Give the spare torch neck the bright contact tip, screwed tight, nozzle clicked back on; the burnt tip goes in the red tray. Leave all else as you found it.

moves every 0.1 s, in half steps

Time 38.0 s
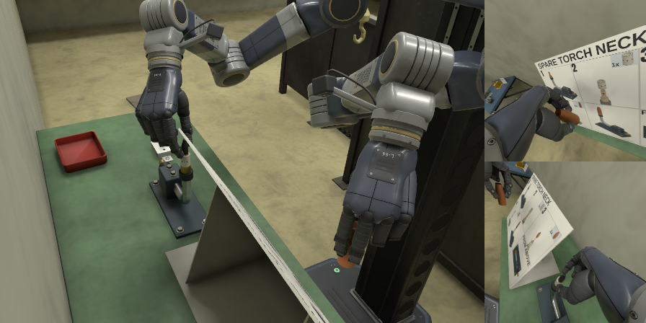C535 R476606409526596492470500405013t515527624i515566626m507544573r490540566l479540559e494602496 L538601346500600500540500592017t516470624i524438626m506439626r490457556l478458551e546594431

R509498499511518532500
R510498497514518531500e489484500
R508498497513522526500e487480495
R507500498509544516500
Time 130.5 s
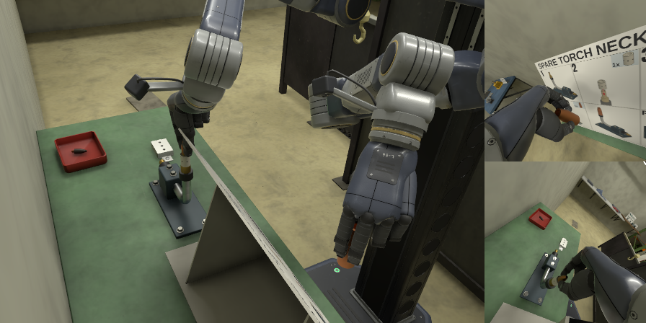C535 R476606409500600500466500594001t513535624i516557625m506545562r490542556l478541551e492535456 L538601346500600500540500592017t516470624i524438626m506439626r490457556l478458551e546594431

R504498501500502500500t502499500i500501500r500499500l500499500
R504498501498466499500t502498500i500502500r500499500l500499500e502480511
R502498501498440499500t502497500i500503500
R501498503500416500500t501495500i500504500m500500501
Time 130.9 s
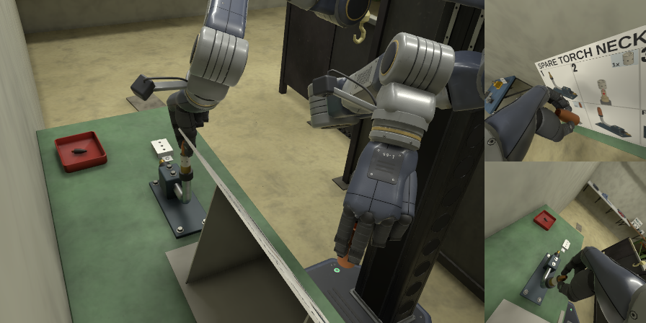C535 R476606409500600500454500589004t514533624i516560625m506545562r490541556l478541551e493532458 L538601346500600500540500592017t516470624i524438626m506439626r490457556l478458551e546594431

R501500503500398500500t500495500i499506500m500500502r500500503l501498502e483482562
R501500503500392500500m500499507r500499504l501499505e471502581
R502500501500392500500m500498508r500499507l501499504e464526595
R502498501498392499500m500500505l501500503e469534606
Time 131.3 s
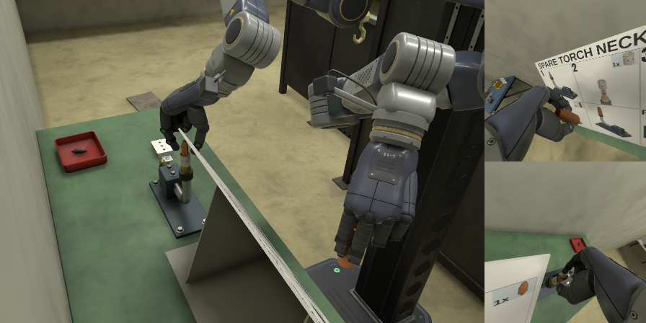C535 R476607409500600501403500522012t515528624i515566625m506544568r490540561l478539555e487532475 L538601346500600500540500592017t516470624i524438626m506439626r490457556l478458551e546594431

R502498501498394499500m500501503r500500504e476538615
R502498501498394499500m500500502l500500502
R502498501498394499500m500500502r500500502l500500502e502526608
R502500501499404502500m500500502
